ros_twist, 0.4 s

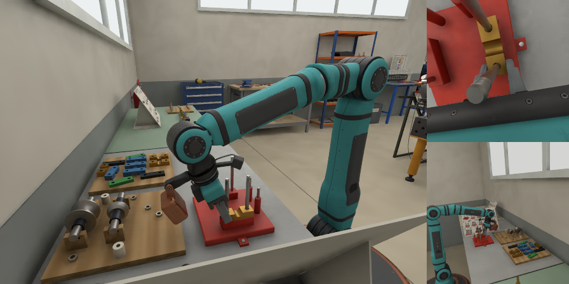R 524 98 912, -38 0 -93, 1 100 0, 28. Base. Camera 667 551 1282, -23 -91 -34, -97 25 -1

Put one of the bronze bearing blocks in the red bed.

twist: {linear: {x: -0.003, y: -0.002, z: -0.002}, angular: {x: 0.00, y: 0.00, z: 0.00}}
gripper: {position: 0.038}
cmd_vel: {linear: {x: 0.000, y: 0.000}, angular: {z: 0.000}}
